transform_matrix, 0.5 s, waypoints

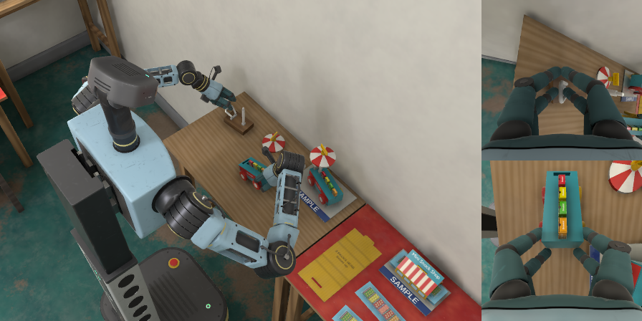R 447 -107 78, 1 43 -90, 100 -3 0, 49, tips 19 -31 130, 19 34 131, -19 27 131, -19 -25 131. L 564 250 64, 53 -39 -75, 13 -84 52, 0, tips 19 5 132, 19 -8 132, -19 -12 131, -19 10 131. Base. Camera -230 -840 1578, 35 46 -81, 78 -63 -2
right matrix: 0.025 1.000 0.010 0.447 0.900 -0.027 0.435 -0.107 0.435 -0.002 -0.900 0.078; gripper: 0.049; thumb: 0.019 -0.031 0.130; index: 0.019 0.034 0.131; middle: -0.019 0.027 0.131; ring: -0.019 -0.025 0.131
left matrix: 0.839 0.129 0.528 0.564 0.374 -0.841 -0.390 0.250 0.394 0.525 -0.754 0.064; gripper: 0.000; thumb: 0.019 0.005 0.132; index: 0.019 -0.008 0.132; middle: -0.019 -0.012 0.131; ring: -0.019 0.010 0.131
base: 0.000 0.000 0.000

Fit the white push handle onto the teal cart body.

right matrix: 0.025 1.000 0.011 0.447 0.900 -0.027 0.436 -0.107 0.436 -0.001 -0.900 0.078; gripper: 0.034; thumb: 0.019 0.000 0.120; index: 0.019 -0.014 0.107; middle: -0.019 -0.014 0.109; ring: -0.019 0.013 0.109
left matrix: 0.839 0.099 0.534 0.550 0.360 -0.838 -0.409 0.225 0.407 0.536 -0.739 0.105; thumb: 0.019 0.001 0.130; index: 0.019 -0.004 0.129; middle: -0.019 -0.006 0.129; ring: -0.019 0.003 0.129
